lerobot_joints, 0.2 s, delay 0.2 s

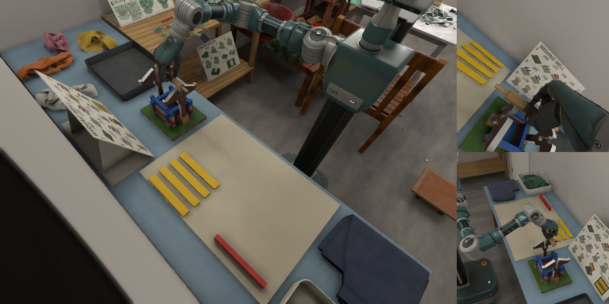R joints 67 87 -48 96 81 -72 7, 503 -484 263, 0 -8 -100, 100 -1 0, 8, tips 15 31 125, 16 65 125, 6 43 72, -10 40 64, -21 40 58. Torso joints 638. Base. Camera 902 149 835, -44 -36 -82, -69 72 6
{"j1.pos": 67.0, "j2.pos": 87.3, "j3.pos": -48.5, "j4.pos": 96.2, "j5.pos": 81.5, "j6.pos": -72.3, "j7.pos": 7.4, "grip.pos": 9, "thumb_x.pos": 15.3, "thumb_y.pos": 30.7, "thumb_z.pos": 124.5, "index_x.pos": 15.5, "index_y.pos": 64.7, "index_z.pos": 125.2, "middle_x.pos": 6.0, "middle_y.pos": 43.2, "middle_z.pos": 71.7, "ring_x.pos": -10.0, "ring_y.pos": 40.3, "ring_z.pos": 63.6, "little_x.pos": -21.5, "little_y.pos": 39.6, "little_z.pos": 57.7, "t1.pos": 638.0, "forward.pos": 0.0, "left.pos": 0.0, "turn_left.pos": 0.0}

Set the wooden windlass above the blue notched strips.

{"j1.pos": 63.6, "j2.pos": 92.0, "j3.pos": -50.2, "j4.pos": 89.6, "j5.pos": 87.7, "j6.pos": -66.1, "j7.pos": -2.8, "grip.pos": 0, "thumb_x.pos": 15.4, "thumb_y.pos": 34.1, "thumb_z.pos": 123.8, "index_x.pos": 15.7, "index_y.pos": 62.9, "index_z.pos": 125.3, "middle_x.pos": 5.9, "middle_y.pos": 43.1, "middle_z.pos": 71.5, "ring_x.pos": -10.1, "ring_y.pos": 40.5, "ring_z.pos": 63.9, "little_x.pos": -21.5, "little_y.pos": 39.6, "little_z.pos": 57.2, "t1.pos": 638.0, "forward.pos": 0.0, "left.pos": -0.1, "turn_left.pos": 0.0}
